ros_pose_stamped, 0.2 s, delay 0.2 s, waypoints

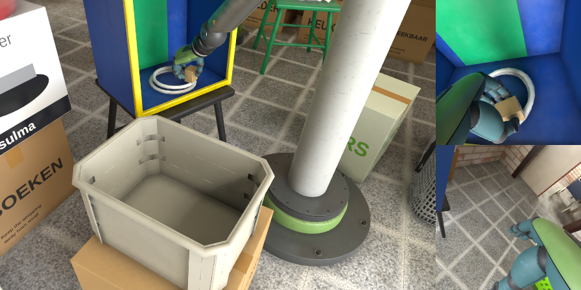R 342 -497 827, 0 0 -100, 100 0 0, 96, tips 15 -12 123, 21 106 124, 4 106 125, -13 107 122, -28 104 102. L 473 -44 498, -9 -30 -95, -97 24 2, 25, tips 16 -29 123, 21 -69 125, 4 -70 124, -13 -67 122, -28 -68 109. Camera 244 903 1024, 9 -75 -65, -98 -19 8
right_pose: {position: {x: 0.3425, y: -0.4974, z: 0.8273}, orientation: {x: -0.707, y: -0.707, z: 0.000, w: 0.000}}
right_gripper: {position: 0.0960}
right_thumb: {thumb_x: 0.0149, thumb_y: -0.0120, thumb_z: 0.1231}
right_index: {index_x: 0.0211, index_y: 0.1056, index_z: 0.1242}
right_middle: {middle_x: 0.0039, middle_y: 0.1063, middle_z: 0.1253}
right_ring: {ring_x: -0.0126, ring_y: 0.1067, ring_z: 0.1216}
right_little: {little_x: -0.0281, little_y: 0.1043, little_z: 0.1022}
left_pose: {position: {x: 0.4731, y: -0.0443, z: 0.4980}, orientation: {x: 0.611, y: -0.775, z: 0.092, w: 0.129}}
left_gripper: {position: 0.0251}
left_thumb: {thumb_x: 0.0156, thumb_y: -0.0290, thumb_z: 0.1230}
left_index: {index_x: 0.0207, index_y: -0.0685, index_z: 0.1247}
left_middle: {middle_x: 0.0040, middle_y: -0.0697, middle_z: 0.1244}
left_ring: {ring_x: -0.0127, ring_y: -0.0667, ring_z: 0.1221}
left_little: {little_x: -0.0276, little_y: -0.0676, little_z: 0.1094}

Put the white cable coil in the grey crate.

right_pose: {position: {x: 0.3424, y: -0.4973, z: 0.8273}, orientation: {x: -0.707, y: -0.707, z: 0.000, w: 0.000}}
left_pose: {position: {x: 0.4700, y: -0.0447, z: 0.5002}, orientation: {x: 0.611, y: -0.776, z: 0.090, w: 0.131}}
left_gripper: {position: 0.0106}
left_thumb: {thumb_x: 0.0175, thumb_y: -0.0471, thumb_z: 0.1177}
left_index: {index_x: 0.0202, index_y: -0.0558, index_z: 0.1217}
left_middle: {middle_x: 0.0040, middle_y: -0.0627, middle_z: 0.1234}
left_ring: {ring_x: -0.0127, ring_y: -0.0647, ring_z: 0.1221}
left_little: {little_x: -0.0276, little_y: -0.0660, little_z: 0.1094}
